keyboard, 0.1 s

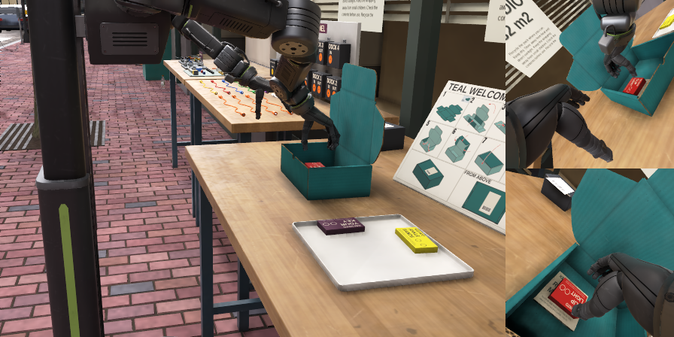R 181 348 1377, 1 100 0, 97 -1 25, 57, tips 13 4 104, 18 74 105, 3 75 105, -11 75 102, -23 75 92. L 67 285 1518, 26 97 -5, -95 26 18, 81, tips 13 10 103, 18 -88 105, 3 -90 105, -11 -90 102, -24 -88 86. Base. Camera 1236, 0 29 96, 100 -1 0

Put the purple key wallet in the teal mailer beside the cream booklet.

R> d1 r6 s14 z22 thumb 0 -5 0 index 0 5 0 middle 0 6 0 ring 0 6 0 little 0 5 -2 L> x1
